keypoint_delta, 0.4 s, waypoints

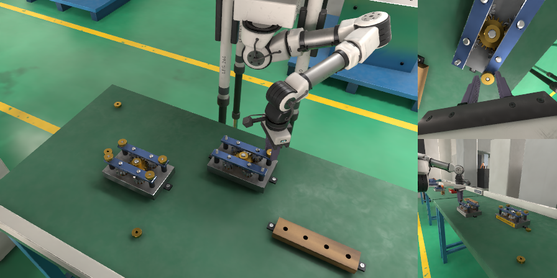R 190 795 693, 0 100 -1, -25 1 97, 34. Base. Camera 887, -1 73 69, 100 1 0

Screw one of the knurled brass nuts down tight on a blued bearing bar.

R501500500490501533507500468
